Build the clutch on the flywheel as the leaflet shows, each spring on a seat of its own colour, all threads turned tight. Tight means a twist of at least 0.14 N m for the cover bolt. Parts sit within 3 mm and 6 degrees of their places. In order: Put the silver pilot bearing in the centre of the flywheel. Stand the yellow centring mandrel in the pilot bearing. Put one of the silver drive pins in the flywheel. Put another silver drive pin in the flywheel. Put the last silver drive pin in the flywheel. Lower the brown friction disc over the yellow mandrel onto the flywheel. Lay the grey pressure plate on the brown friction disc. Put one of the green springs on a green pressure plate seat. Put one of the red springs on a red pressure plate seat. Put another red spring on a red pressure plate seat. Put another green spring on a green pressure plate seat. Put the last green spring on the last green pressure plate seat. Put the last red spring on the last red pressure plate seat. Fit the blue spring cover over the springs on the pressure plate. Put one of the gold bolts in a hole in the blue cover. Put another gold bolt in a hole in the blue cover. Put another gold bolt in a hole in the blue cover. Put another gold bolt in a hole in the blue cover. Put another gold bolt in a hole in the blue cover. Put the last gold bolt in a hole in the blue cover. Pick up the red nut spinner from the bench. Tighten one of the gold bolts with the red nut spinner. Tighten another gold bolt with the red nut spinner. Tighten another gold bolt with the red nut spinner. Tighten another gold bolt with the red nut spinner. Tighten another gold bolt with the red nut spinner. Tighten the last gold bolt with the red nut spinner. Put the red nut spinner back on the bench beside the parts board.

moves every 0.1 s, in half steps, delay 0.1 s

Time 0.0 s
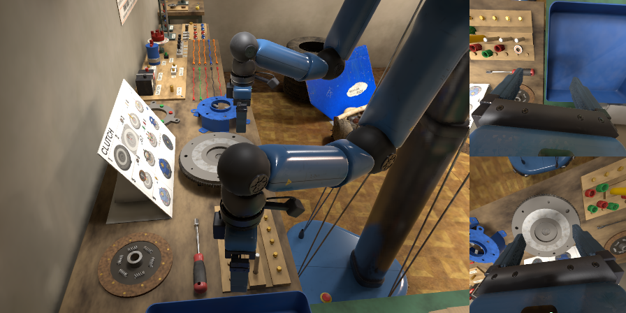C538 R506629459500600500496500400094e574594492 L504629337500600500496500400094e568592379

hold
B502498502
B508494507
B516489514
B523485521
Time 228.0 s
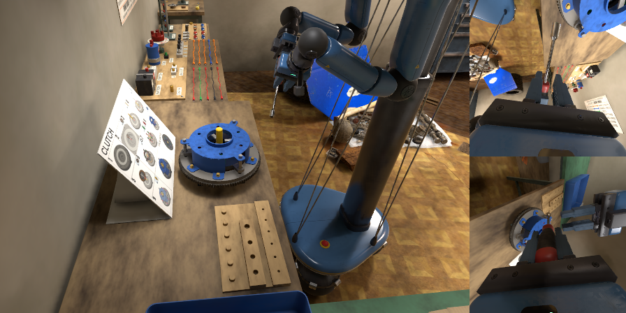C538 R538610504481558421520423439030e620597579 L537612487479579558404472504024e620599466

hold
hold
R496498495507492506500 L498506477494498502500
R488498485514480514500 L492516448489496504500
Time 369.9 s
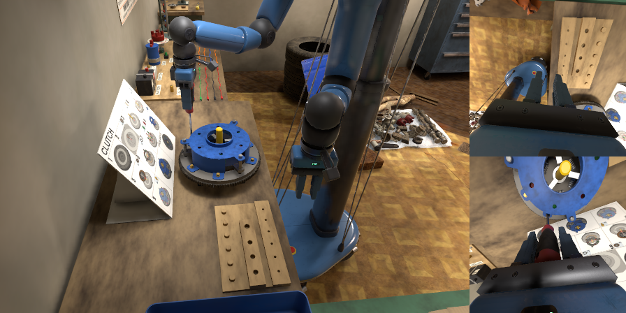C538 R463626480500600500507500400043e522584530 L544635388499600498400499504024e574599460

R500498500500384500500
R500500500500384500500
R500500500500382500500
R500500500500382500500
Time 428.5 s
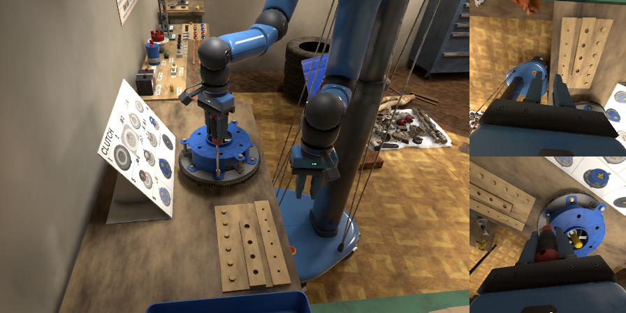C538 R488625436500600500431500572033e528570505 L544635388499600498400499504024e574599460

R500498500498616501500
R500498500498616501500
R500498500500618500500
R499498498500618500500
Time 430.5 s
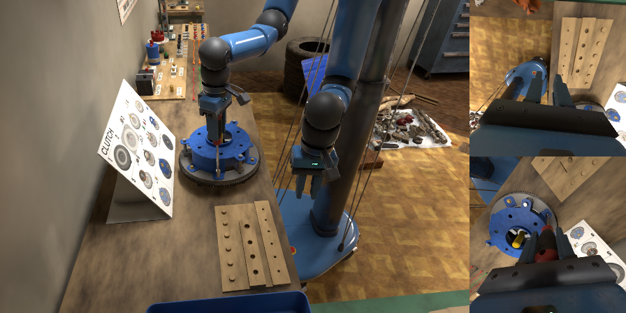C538 R488625436500600499448499414033e528570505 L544635388499600498400499504024e574599460

R500500500500616500500
R500500500500616500500
R500500500500618500500
R500500500500610500510
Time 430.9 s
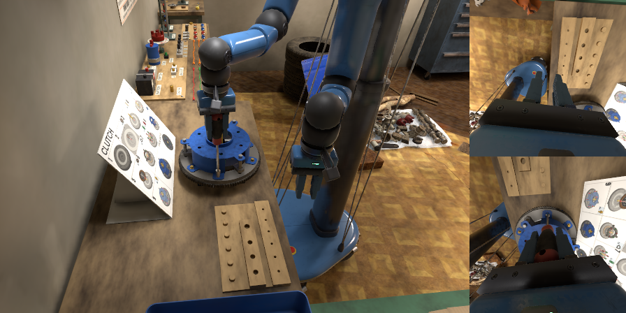C538 R488625436500600500403500475033e528570505 L544635388499600498400499504024e574599460

R500500500500568500500
hold
hold
hold
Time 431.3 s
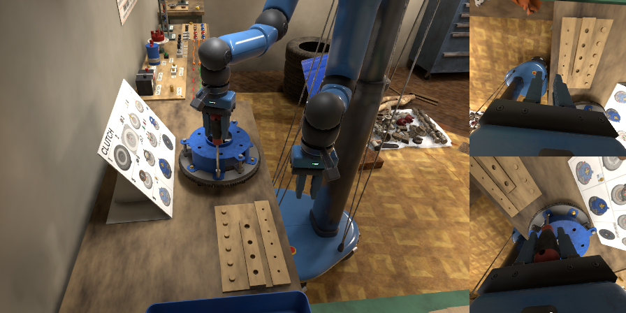C538 R488625436500600500404500528044e528570505 L544635388499600498400499504024e574599460

hold
R503498501500492500500
R503498501500450500500
R500500500500406500500
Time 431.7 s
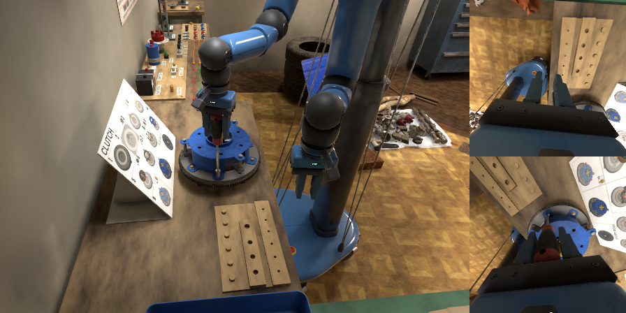C538 R488625436500600500402500520043e528570505 L544635388499600498400499504024e574599460

R500500500500388500500
R500500500500384500500
R500500500500384500500
R500500500500382500500
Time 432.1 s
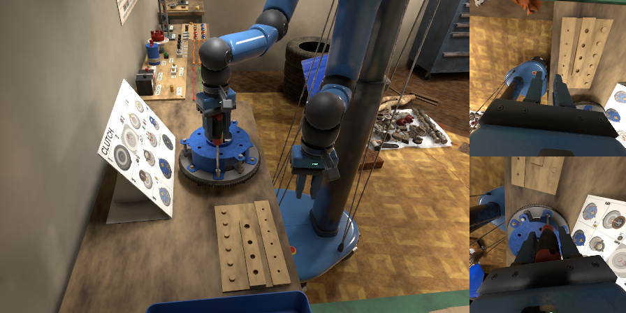C538 R488625436500600500414500449043e528570505 L544635388499600498400499504024e574599460

R500500500500382500500
R500500500500384500500
R500498500500384500500
R501498502500384500500
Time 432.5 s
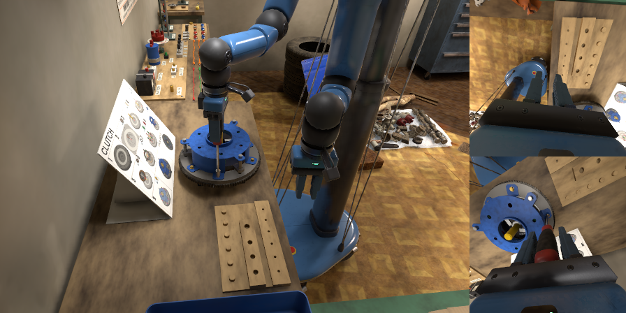C538 R488625436500600500496500400043e528570505 L544635388499600498400499504024e574599460

R501500502500382500500
R500500500500382500500
R500500500500384500500
R500500500500384500500
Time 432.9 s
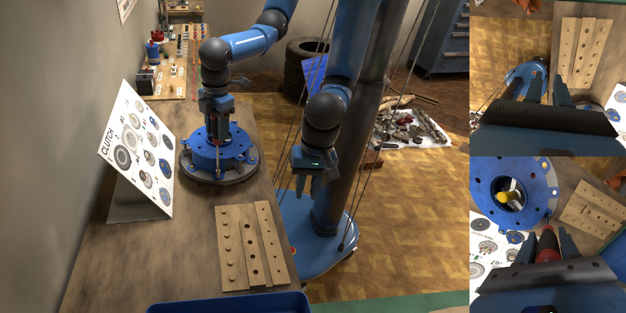C538 R488625436500600500568500427043e528570505 L544635388499600498400499504024e574599460

R500500500501384502500
R500498500501382502500
R500498500500382500500
R500498500500384500500
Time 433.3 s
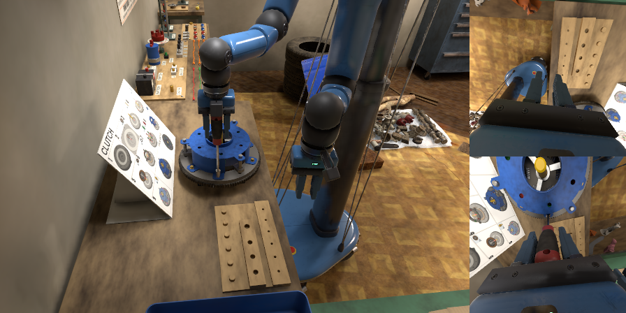C538 R488625436500600500598500518043e528570505 L544635388499600498400499504024e574599460

R500500500500384500500
R501500502500382500500
R500500500500384500500
R500500500501384502500
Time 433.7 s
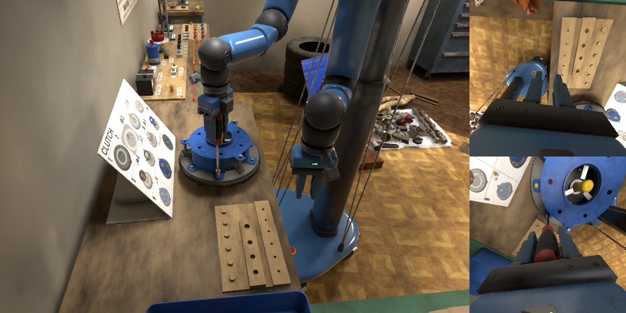C538 R488625436500600500557500582043e528570505 L544635388499600498400499504024e574599460

R502498499501382502500
R503500501500382500500
R500500500500384500500
R498500501500392500460
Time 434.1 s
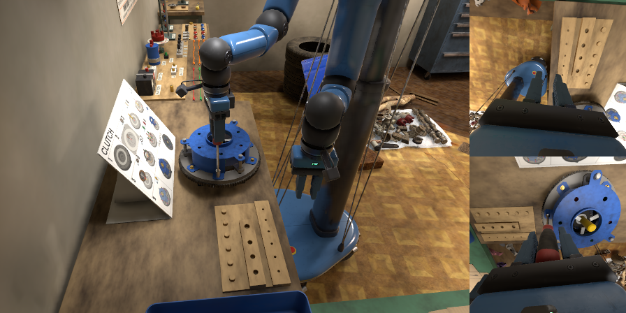C538 R488625436500600500462500592043e528570505 L544635388499600498400499504024e574599460

R500498500500432500460
R500500500500476500460
hold
hold
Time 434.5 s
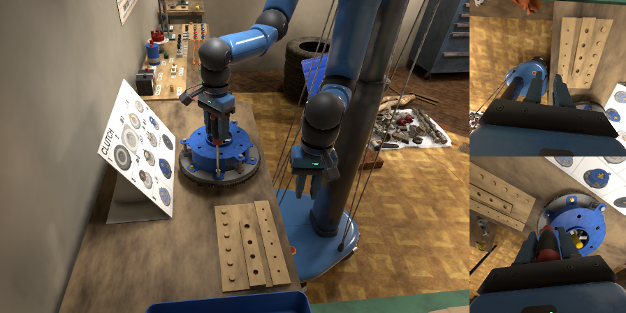C538 R488625436500600500428500569035e528570505 L544635388499600498400499504024e574599460

R501498502500502500490
R501498502500500500490
R500498500500500500490
hold
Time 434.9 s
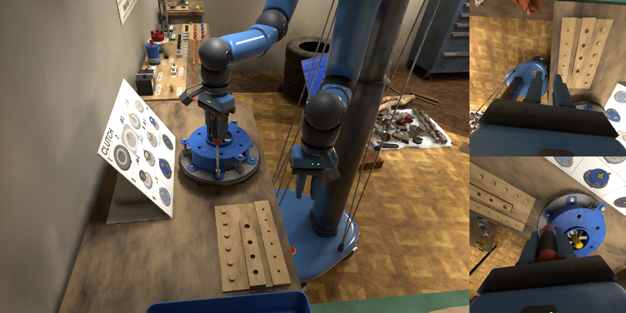C538 R488625436500600500428500569033e528570505 L544635388499600498400499504024e574599460

hold
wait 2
R501498502500550500500
R501498502500600500500
R500498500500614500500
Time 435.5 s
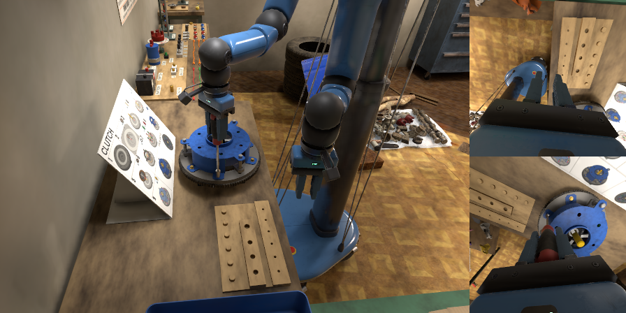C538 R488625436500600500439500580033e528570505 L544635388499600498400499504024e574599460

R500498500500616500500
R500498500500618500500
R500498500500618500500
R500498500500616500500
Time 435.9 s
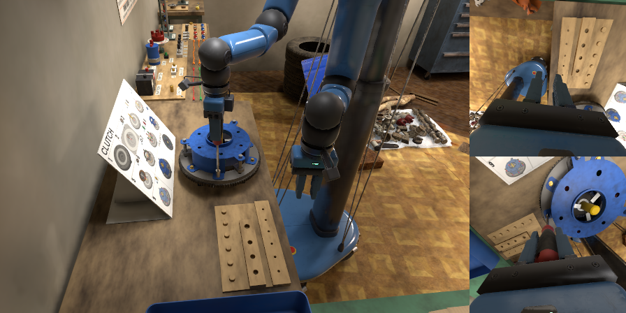C538 R488625436500600500523500597033e528570505 L544635388499600498400499504024e574599460

R500498500500616500500
R500498500500616500500
R500498500501618502500
R500498500501618502500
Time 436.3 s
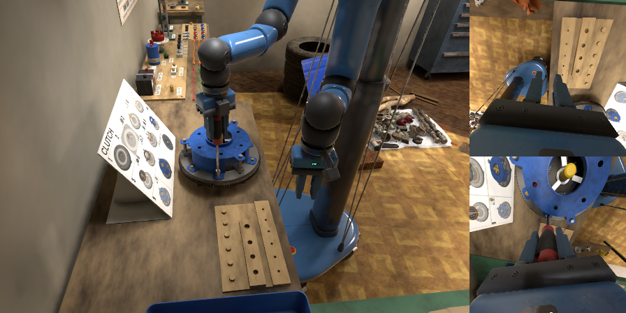C538 R488625436501600500590499544033e528570505 L544635388499600498400499504024e574599460

R500498500499616503500
R500498500499616503500
R498498501500616500500
R498500501500618500500
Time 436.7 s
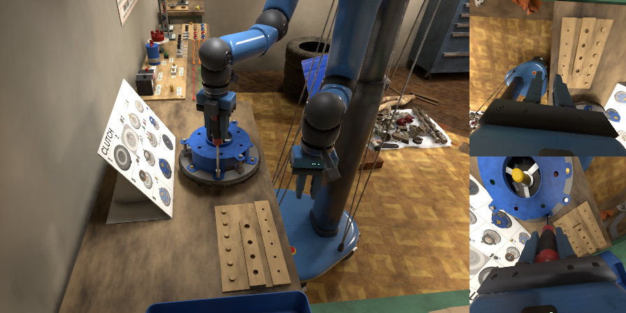C538 R488625436500600500590500457033e528570505 L544635388499600498400499504024e574599460

R500500500501618502500
R500500500501616502500
R499500503501616502500
R499500503501618502500
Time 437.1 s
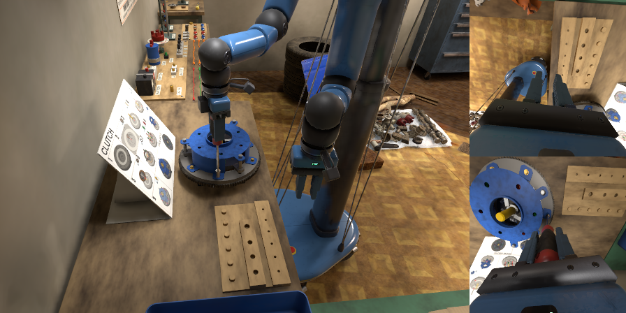C538 R488625436500600500534500406033e528570505 L544635388499600498400499504024e574599460

R499500503501618502500
R501500502501618502500
R501500502500616500500
R500500500500616500500
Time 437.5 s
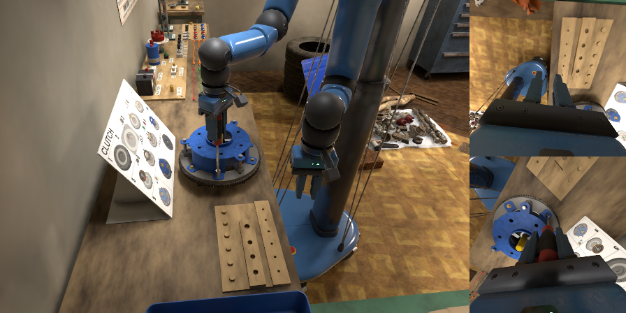C538 R488625436500600499448500415033e528570505 L544635388499600498400499504024e574599460

R500500500502618499500
R500500500502618499500
R501498502500608500510
R501498502500566500500
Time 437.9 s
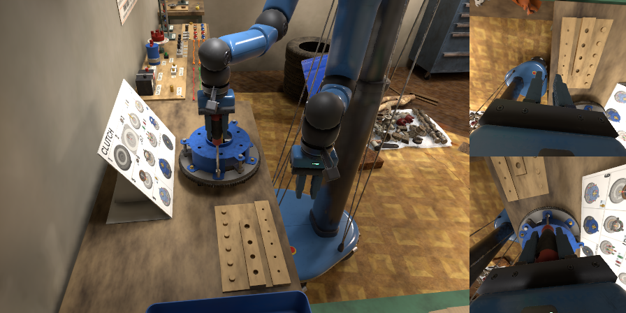C538 R488626436500600500400500498033e528570505 L544635388499600498400499504024e574599460

R500498500500524500500
hold
R500500500500492500500
R500500500500450500500
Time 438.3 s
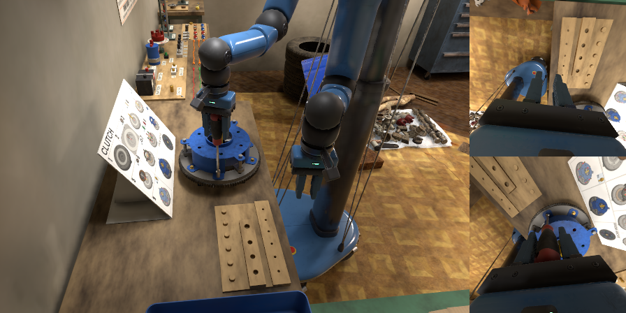C538 R488625436500600499404500528043e528570505 L544635388499600498400499504024e574599460

R500500500500406500500
R500500500501386502500
R501500502501382502500
R503500501502384499500
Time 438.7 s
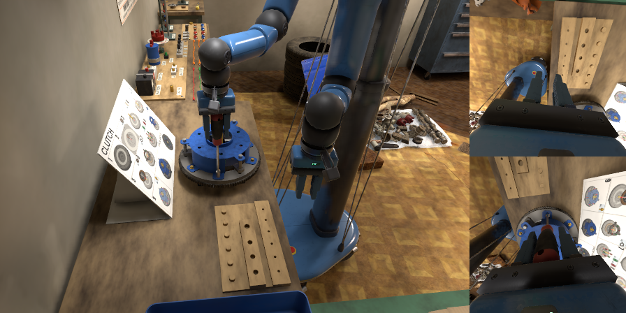C538 R488626436500600500405500469043e528570505 L544635388499600498400499504024e574599460

R502500499502384499500
R500498500500382500500
R500498500500382500500
R500500500500384500500
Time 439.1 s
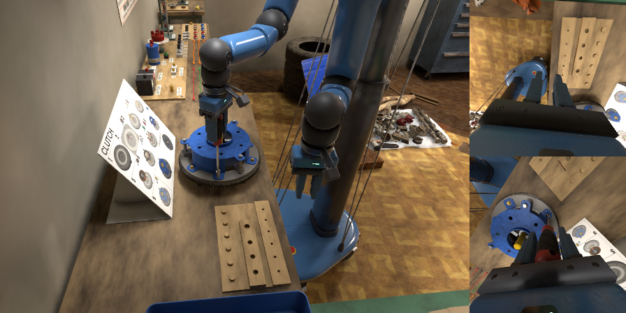C538 R488626436500600500454500411043e528570505 L544635388499600498400499504024e574599460

R500500500500384500500
R501500502500382500500
R500500500500382500500
R500500500500384500500
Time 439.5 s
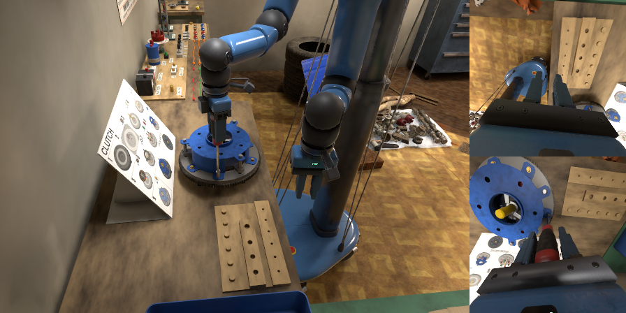C538 R488626436500600500550500413043e528570505 L544635388499600498400499504024e574599460

R500498500500384500500
R500498500500384500500
R500500500500384500500
R501500502501382502500
